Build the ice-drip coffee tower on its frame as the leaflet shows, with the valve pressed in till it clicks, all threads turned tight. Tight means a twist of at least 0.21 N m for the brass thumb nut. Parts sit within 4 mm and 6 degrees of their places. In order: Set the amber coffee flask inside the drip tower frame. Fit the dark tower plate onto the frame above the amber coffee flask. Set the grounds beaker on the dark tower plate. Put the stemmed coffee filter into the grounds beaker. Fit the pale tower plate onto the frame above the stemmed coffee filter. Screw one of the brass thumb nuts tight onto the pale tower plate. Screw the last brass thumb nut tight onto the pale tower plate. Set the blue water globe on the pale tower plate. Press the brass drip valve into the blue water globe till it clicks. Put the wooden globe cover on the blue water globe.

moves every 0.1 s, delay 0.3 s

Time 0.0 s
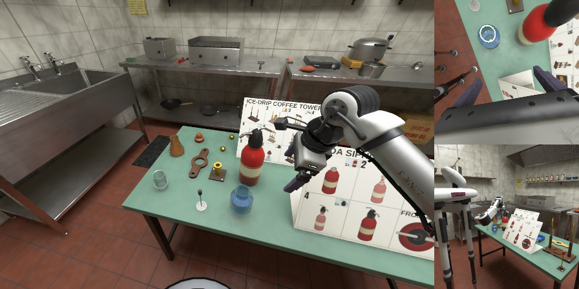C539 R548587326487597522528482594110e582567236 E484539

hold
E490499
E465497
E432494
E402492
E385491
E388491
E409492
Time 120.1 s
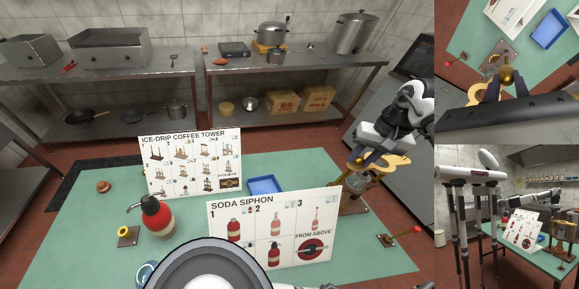C546 R607600327500600500412500548028e584562242 E493546

R500500500500555500500e497485499
R500500500500555500500
R500500500500555500500
R500500500500555500500
R500500500500555500500
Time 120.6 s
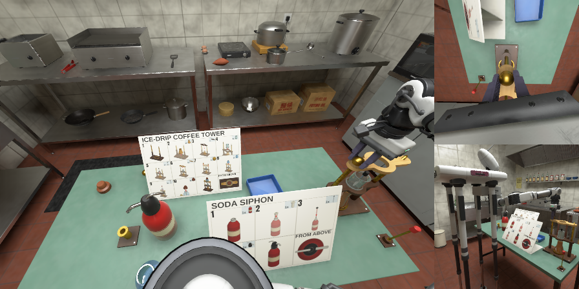C546 R607601327500600500474500596028e583556242 E493546

R500500500500555500500
R500500500500555500500e499497499
R500500500501555500500
R500500500501555500500
R500500500500555500500
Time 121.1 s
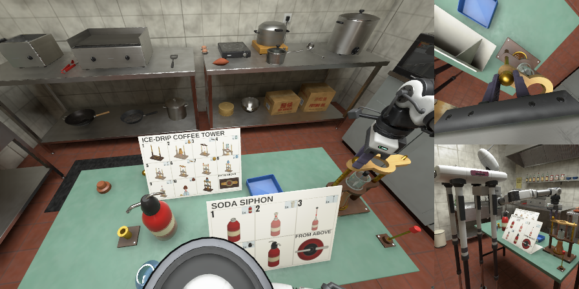C546 R607601327500600500567500574028e582551241 E493546

R500500500500555500500
R501500500500555500500
R501500500500555500500
R501500500500555500500
R501500500500555500500e498495500
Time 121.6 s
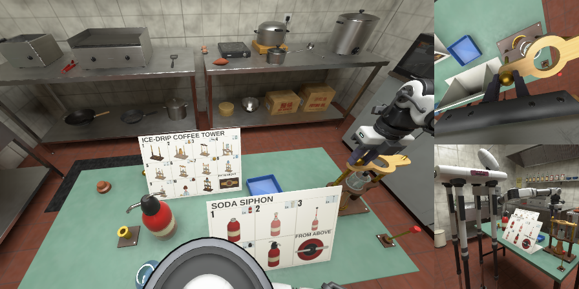C546 R607601327499600500599501484028e581548241 E493546

R501500500500555500500e502506500
R501500500500555500500
R501500500500555500500
R501500500500555500500e500500500
R501500500500555500500e502506499
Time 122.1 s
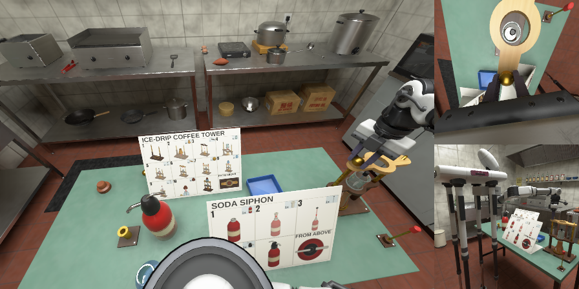C546 R607601327499600500540500408028e580545241 E493546

R501500500500555500500
R501500500500555500500e500501499
R501500500500555500500e501503499
R501500500500555500500
R501499500500546499510
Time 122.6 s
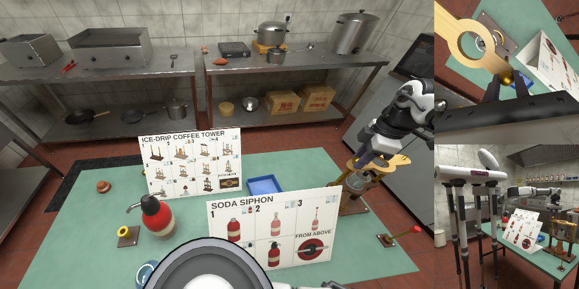C546 R607601327499600500445500417028e580545241 E493546

R501499500500531499500
R501499500500516500500
hold
hold
hold
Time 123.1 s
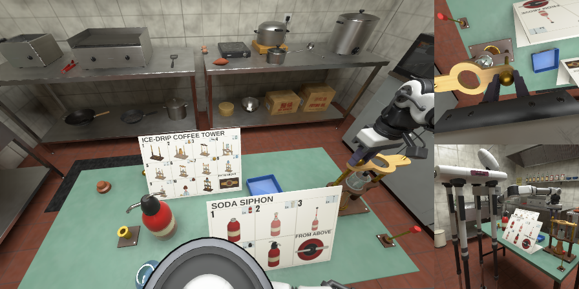C546 R607601327500600500401500486028e579543242 E493546

hold
hold
R500501500500478500500
R500501500500455500500
R499500500500445500500
R500500500500444500500
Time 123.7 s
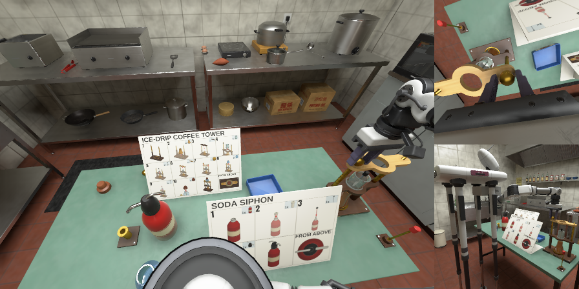C546 R607601327500600500401500488038e579543242 E493546

R500500500500444500500e505515500
R500500500500444500500
R499500500500444500500
R500500500500444500500
R500501500500444500500
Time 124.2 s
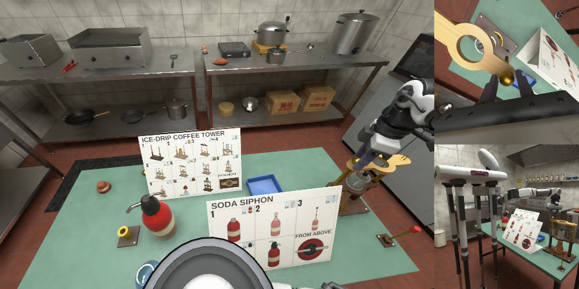C546 R607601327499600500456500410038e581548241 E493546

R500500500500444499500
R500500500500444500500
R500500500500444500500
R500500501500444500500
R499500500500444500500
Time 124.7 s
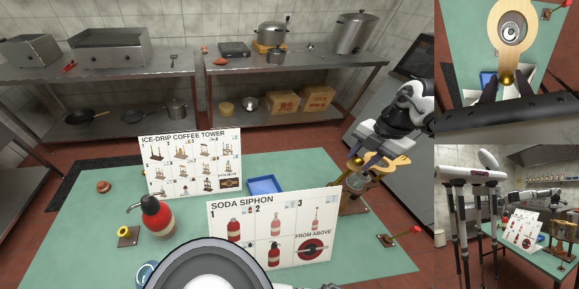C546 R607601327500600500553500415038e582553241 E493546

R500501500500444500500
R500500500500444500500
R500500500500444500500
R500500500500444500500
R500500500500444500500
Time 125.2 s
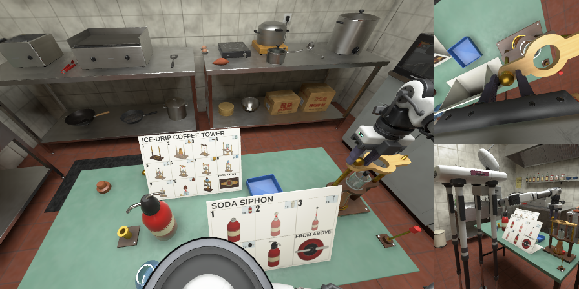C546 R607601327500600500600500501038e583557242 E493546

R500500501500444500500e499496500
R500500500500444500500
R500500500500444499500
R500501500500444500500
R500500500500444500500
